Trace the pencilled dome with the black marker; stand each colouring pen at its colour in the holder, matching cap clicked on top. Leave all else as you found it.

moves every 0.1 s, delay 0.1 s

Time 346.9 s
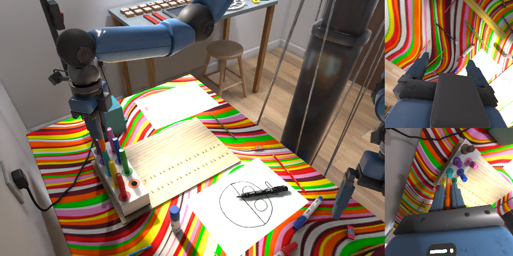C543 R439619380498600499521502598017e499569432 L577614314485594469410500543094e623597391

R500505501
R500501501
R501496500
R502492502
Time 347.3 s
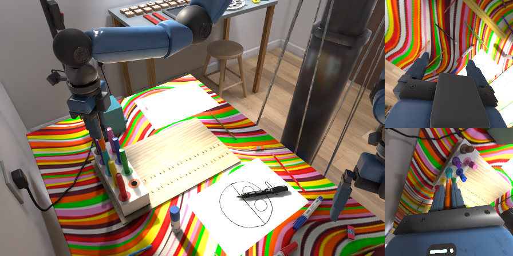C543 R439619380499600500521500598017e499569432 L576614313485594469410500543094e623597391

R503491510
R504494516
R503498512
hold
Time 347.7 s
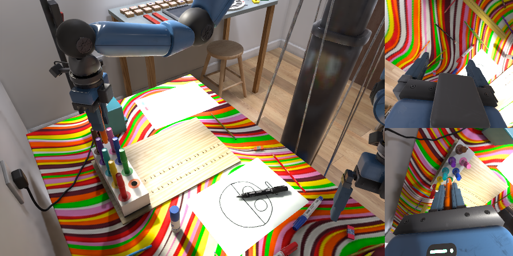C543 R440615385499600500521500598017e501572435 L576614313485594469410500543094e623597391

hold
hold
hold
R500499500
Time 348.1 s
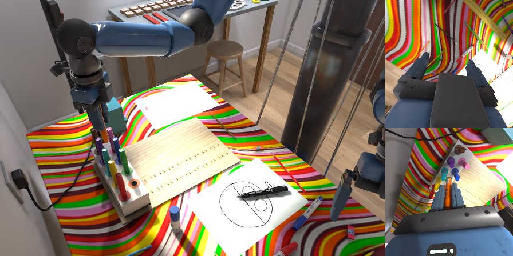C543 R440616385499600500521500598017e501572435 L576614313485594469410500543094e623597391

R500499499
R498501492
R497503485
R498505487
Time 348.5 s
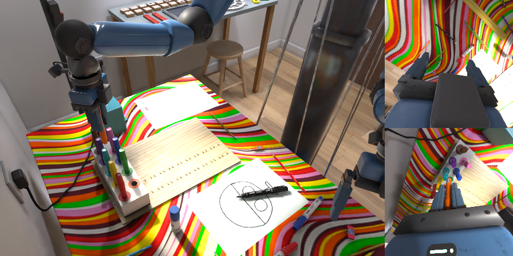C543 R439616383500600500521500598017e500571434 L576614314485594469410500543094e623597391

R499507495
R500508500
R501509502
R501510502
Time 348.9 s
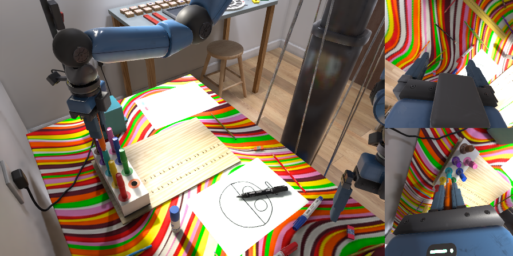C543 R439619380499600500521500598017e499569432 L576615313485594469410500543094e623597391

R502514502
R502517502
R502520503
R502522505
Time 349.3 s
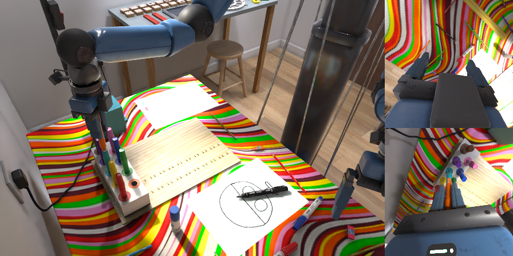C543 R439619381498600499521501598017e500569432 L577614314485594469410500543094e623597391

R502523507500500498500
R502524508499500498500
R503524508
R503524508500500498500
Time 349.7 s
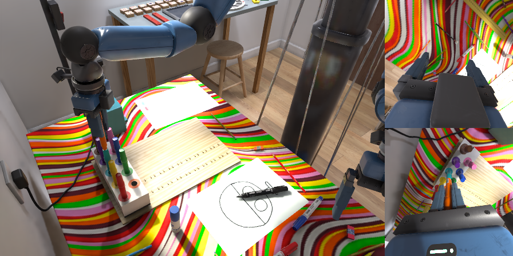C543 R440619382497600496521505598017e501571434 L577614314485594469410500543094e623597391

R502523508
hold
hold
R502523504
hold
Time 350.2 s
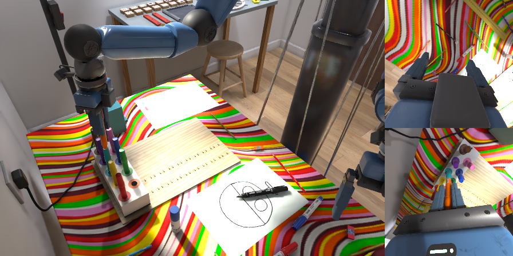C543 R440619384496600494521507598017e502574437 L577614314485594469410500543094e623597391

hold
R501523500504500497500
R501523497505500497500
R500523494506501497500
R499523493506501497500
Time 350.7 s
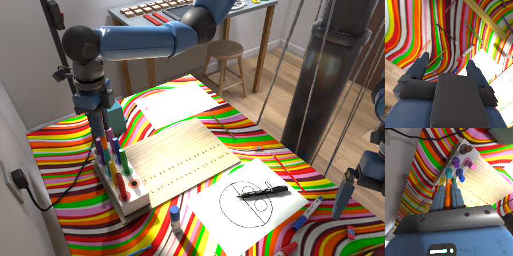C543 R440619382497600496521504598017e501572435 L577614314485594469410500543094e623597391

R499523494505500497500
R500523495505500497500
R500523496504500497500
R500524496
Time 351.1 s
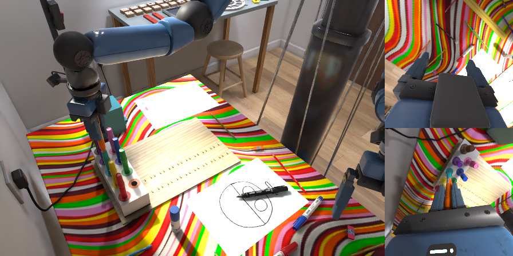C543 R439619379498600503522497598017e499567430 L577614314485594469410500543094e623597391

hold
hold
hold
R501523503
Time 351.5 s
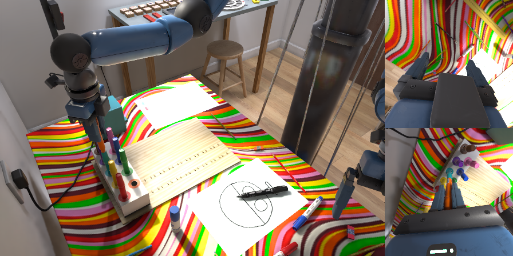C543 R439619378498600504522496598017e498564428 L577614314485594469410500543094e623597391

R502524506498499498500
R503524508497500498500
R504525510498500498500
R503526508
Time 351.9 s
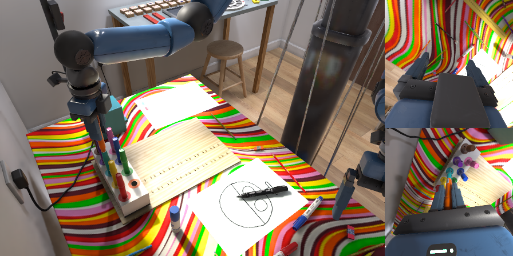C543 R439619380498600500521500598017e499567431 L577614314485594469410500543094e623597391

R502527505501500498500
hold
hold
hold
R500519502
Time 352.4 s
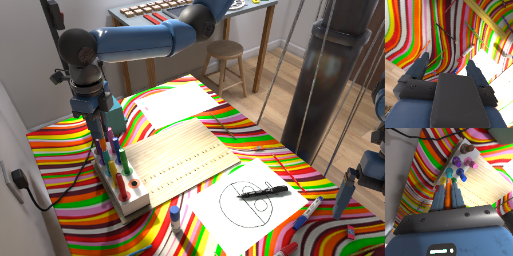C543 R439619381497600499521502598017e500570433 L577614314485594469410499543094e623597391

R500511501
R499506500
R499501500
R500496500
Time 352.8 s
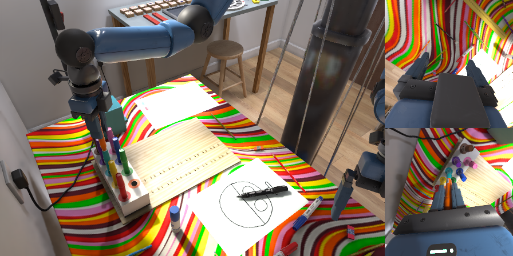C543 R439619380499600500521500598017e500569432 L576614314485594469410500543094e623597391

R502493500500499500500
R509492495500496500500
R519495490500492500500
R530498484501489500500
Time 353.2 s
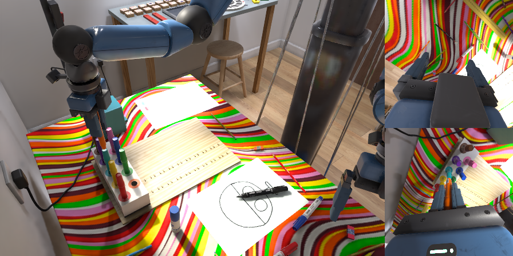C543 R440617379500600500519500598017e500569432 L576614314485594469410500543094e623597391

R537502480501486500500
R533512481501485500500
R525524486501484500500
R513536493500483500500
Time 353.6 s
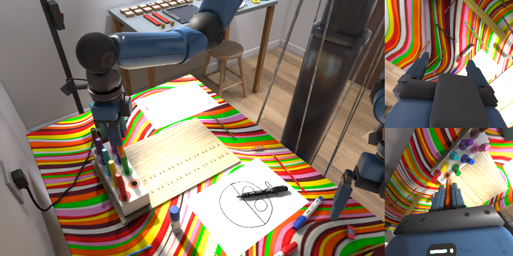C543 R454618372499600502499498600017e508573429 L576614313485594469410500543094e623597391

R504545498500484499500
R500542500500486500500
R499532500500489501500
R500518500500494500500
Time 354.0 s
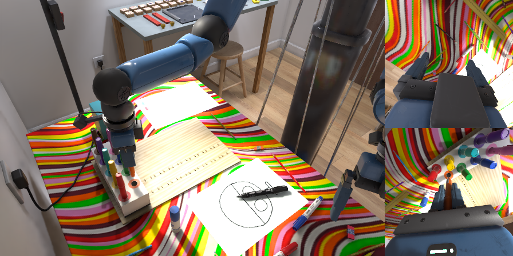C543 R458633370500600502477498597017e510574429 L576614314485594469410500543094e623597391

hold
hold
hold
hold
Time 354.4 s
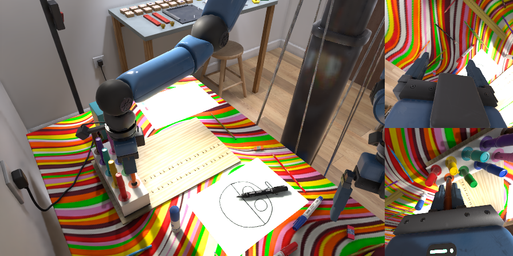C543 R458640369499600502469497595017e510574429 L576614313485594469410500543094e623597391

hold
R500502501498500500500
R500505502497500500500
R500508502
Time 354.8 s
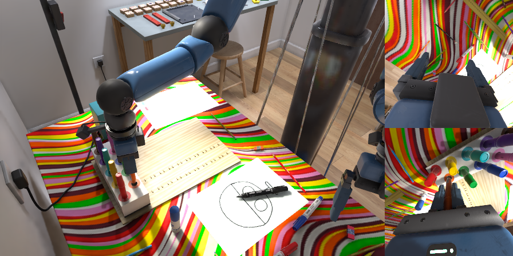C543 R458640370499600501470499595017e510575429 L576614313485594469410500543094e623597391

R501510501
R500514500
R500517500
R500518500
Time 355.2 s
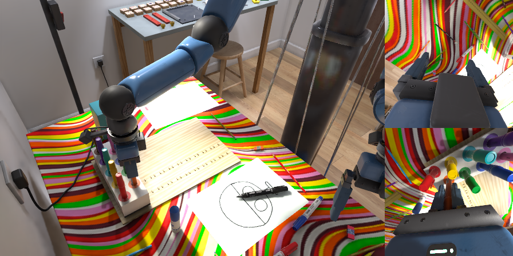C543 R458646370499600500470500595017e510575430 L576614314485594469410500543094e623597391

R500517500
R500514500
R500512501500500501510
R500508501500500501508
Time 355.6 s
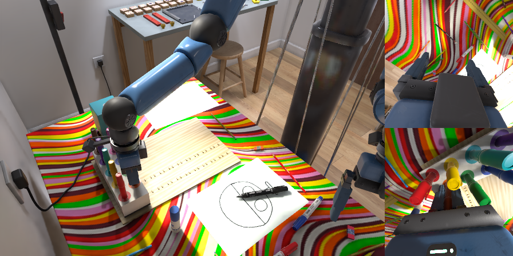C543 R458653370499600500470500595017e509573428 L576614313485594469410500543094e623597391

R500505500
hold
hold
hold
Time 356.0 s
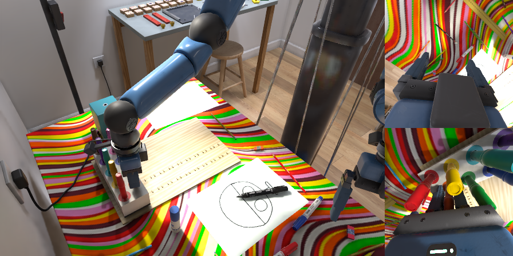C543 R457655370498600500470500595025e508572428 L576614314485594469410500543094e623597391

hold
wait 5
R500490501
R500478501
R500469500
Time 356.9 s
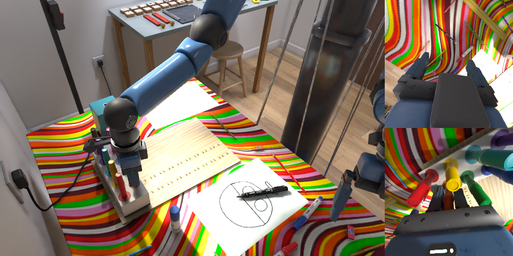C543 R458653370498600500470500595025e509573429 L576615313485594469410500543094e623597391

R500463500
R500461500500501499500
R500464500500503499500
R499474501500509500500
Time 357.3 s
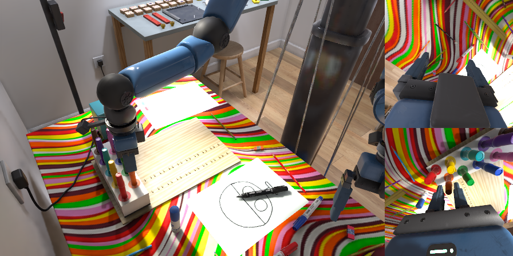C543 R458636370499600499471500596025e511576431 L576614314485594469410500543094e623597391

R498484501500514500500
R495492502500517499500
R493496503500518499500
R493499504500519500500
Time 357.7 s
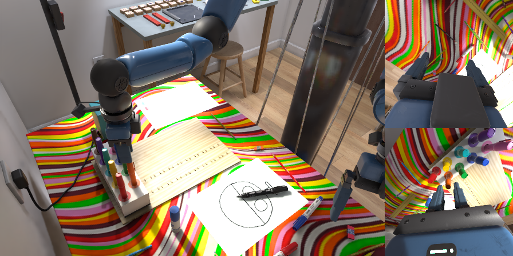C543 R456630371499600500492500600025e510575431 L576614313485594469410500543094e623597391

R493500504500519500500
R493500504500519500500
R493499504500519500500
R493499504500519500500
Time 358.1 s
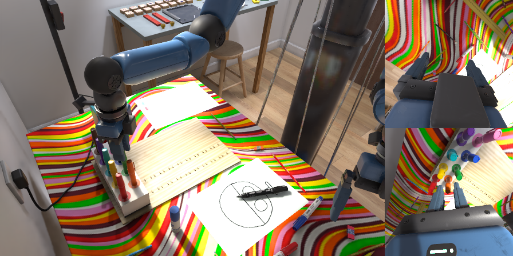C543 R453630373499600500522500598025e508575431 L576614314485594469410500543094e623597391

R493500504500518500500
R493500504500518500500
R493499504500519500500
R493500504500519500500
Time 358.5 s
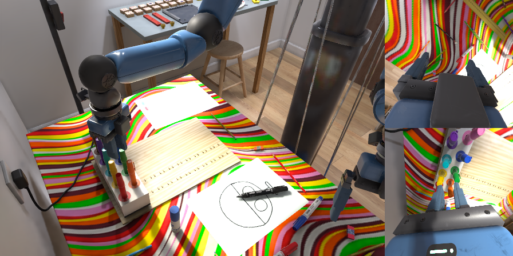C543 R450630374499600500549500587025e506574431 L576615314485594469410500543094e623597391

R494500505500519500500
R493500505500519500500
R493500504500518500500
R493499504500518500500
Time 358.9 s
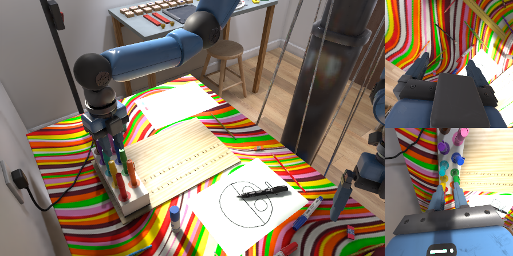C543 R447630376499600500569500572025e505573432 L576615314485594469410500543094e623597391

R493499504500519500500
R493500504500519500500
R493500504500518500500
R493499504500518500500
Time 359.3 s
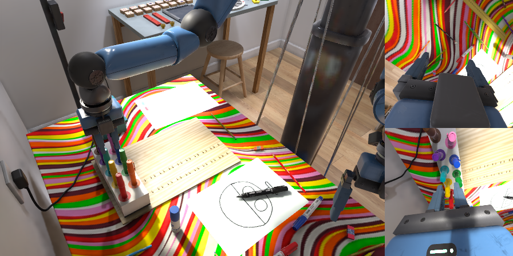C543 R443630378499600500589500546025e503572432 L576615313485594469410500543094e623597391

R493499504500519500500
R493500504499519500500
R493500504499518500500
R495502503500516500500
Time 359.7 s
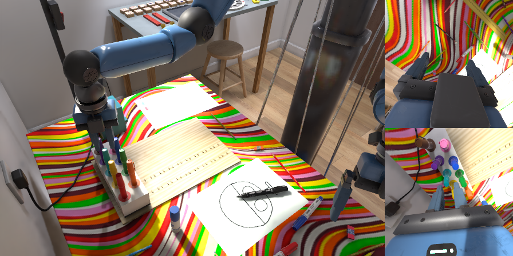C543 R440630380500600500598500519025e501570433 L576615313485594469410500543094e623597391

R497504501500512500500
R499504501500506500500
hold
hold
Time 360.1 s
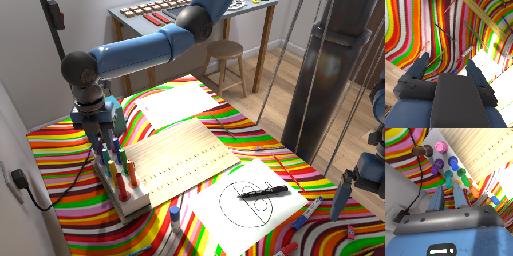C543 R439631381500600500600500504025e500570433 L576615313485594469410500543094e623597391

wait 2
R500508499
R499517498
R499520499
R500518500
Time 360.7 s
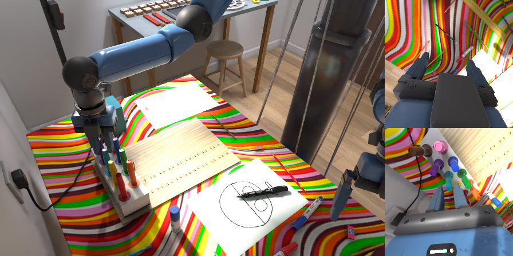C543 R439635380500600500600500505025e499569432 L576614314485594469410500543094e623597391

R500512500
R500505500
R500501500
hold
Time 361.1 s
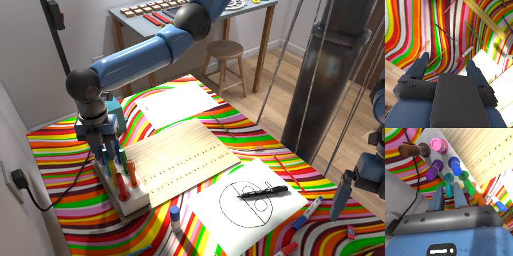C543 R439641380500600500600500505025e499568432 L576615313485594469410500543094e623597391

hold
R500500500500500500474
hold
hold
hold
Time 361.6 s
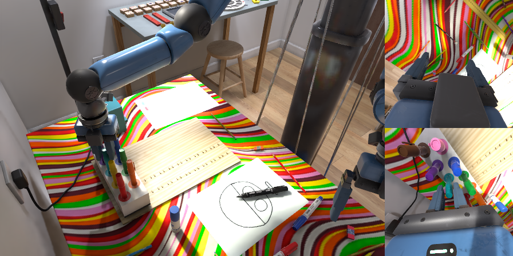C543 R439641380500600500600500505017e499568432 L576615313485594469410500543094e623597391

hold
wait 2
R500498500
R500495500
R501492500
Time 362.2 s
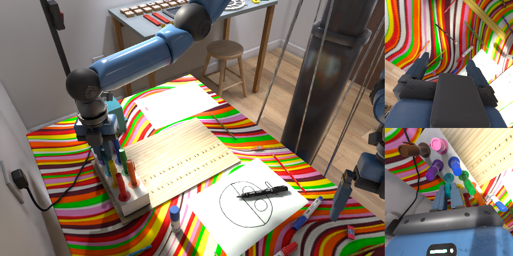C543 R439640380500600500600500505015e499568432 L576615313485594469410500543094e623597391

R501490500
R500488500
R500488500
R500493501
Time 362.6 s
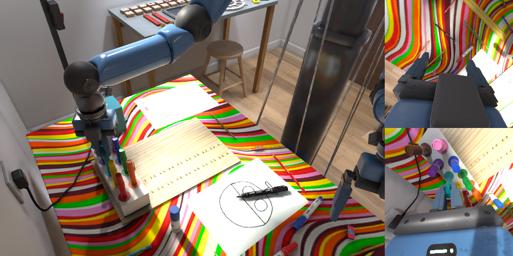C543 R439636380500600500600500505015e499569432 L576615314485594469410500543094e623597391

hold
hold
hold
R500491500 L494503507499503502460
R501481500 L488507515499507503460
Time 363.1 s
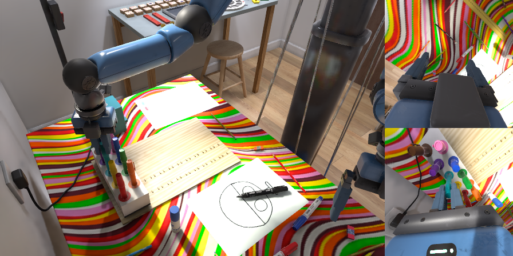C543 R439635380500600500600500505015e499569432 L576615314485594469410500543094e623597391

R502476501 L481510525498512505460
R505476503 L474513532497516507500
R513484509 L472515535496517508460
R522493515 L472515535496517508469
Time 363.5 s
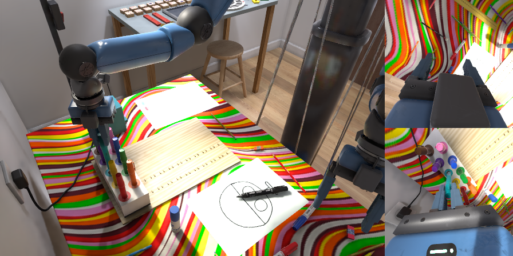C543 R440626381500600500600500505015e500570433 L568619323473592470418495557071e627598399

R529499519 L472515536497517508500
R533501521 L471515536497517508500
R536504521 L471515535497517508500
R539507519 L472515535497518508500
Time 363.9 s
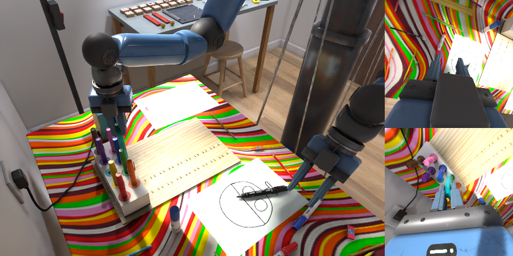C543 R452624388499600500600501505015e510581441 L555626339456586474436490577040e635598409

R543512513 L472515536497518507500
R546516507 L472515536497517507500
R547518505 L472515535497517508500
R547518505 L472515535497517508500
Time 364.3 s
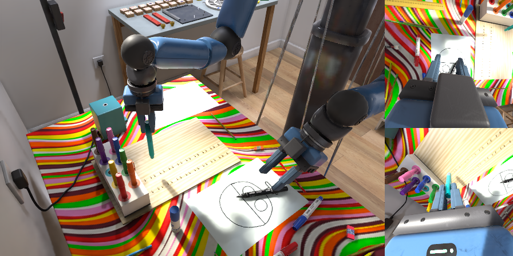C543 R468628394499600500600501504015e525591449 L544632353443580482457489590040e640598412

R548518505 L472516536497517508500
R546518505 L472515537497518508500
R538517505 L473515536496518508500
R529515505500500499500 L473515536496517508500
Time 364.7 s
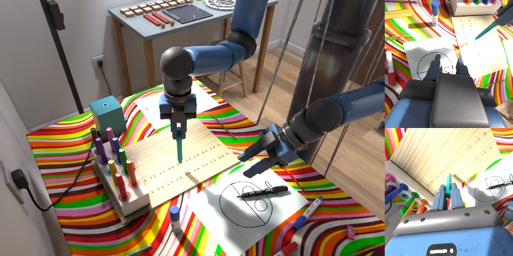C543 R491637396499600500600501504015e538596459 L530640371430571497486490599040e642598411

R517512504 L472515536497517507500
R508509503 L471515535497517507500
R503506502 L471516532497516507500
L473516526498515507500
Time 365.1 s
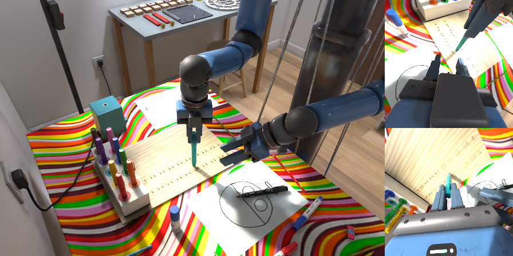C543 R500642398500600500600500504015e543597464 L519646387423563513513496599040e637598408

L477514517498511505500
L483510508499507503500
L492505503
hold
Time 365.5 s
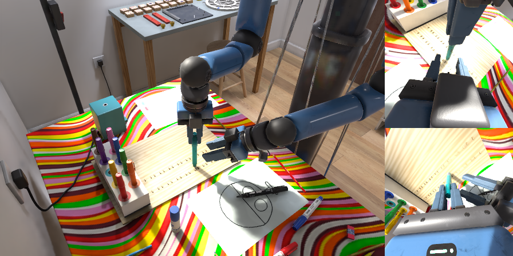C543 R500643398500600500600500504015e543597464 L509653396422557524529500596040e628598405

hold
hold
L490507503
L481514506
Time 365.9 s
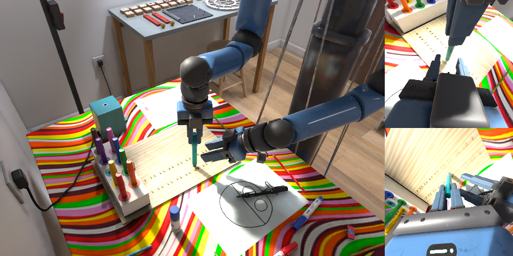C543 R500643398500600500600500504015e543597464 L508653396422557525530500595040e628598405

L477516508
L478516508499500500460
L483512506
L490507503
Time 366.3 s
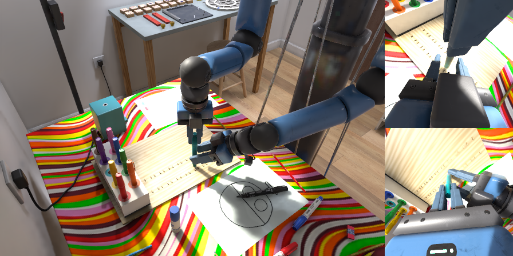C543 R500643398500600500600500504015e543597464 L499660399422557524530500595040e617597403

L496503501
hold
L500500500
hold
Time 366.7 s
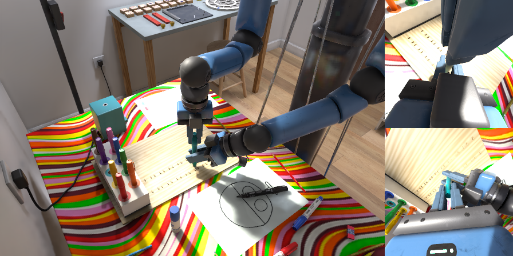C543 R500643398500600500600500505015e543597464 L496662400422557524530501595019e614596402

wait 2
R500498500
R500496500
R501493500
R501492500
